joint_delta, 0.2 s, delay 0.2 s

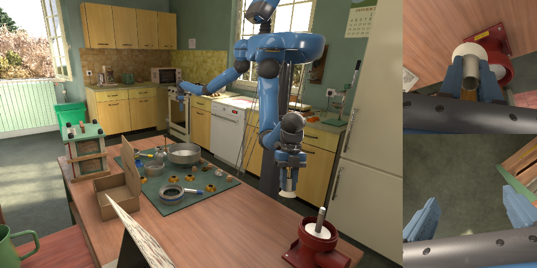R joints 51 50 50 0 -100 -51, 469 -698 959, 0 0 -100, 0 100 0, 94. L joints 79 25 103 0 -114 2, 183 719 1011, 5 24 -97, -99 17 -1, 24. Torso joints 709. Base. Camera 596 1376 1453, -14 -93 -34, -99 15 2

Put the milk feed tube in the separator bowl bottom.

L553668260497502484490 B500500500
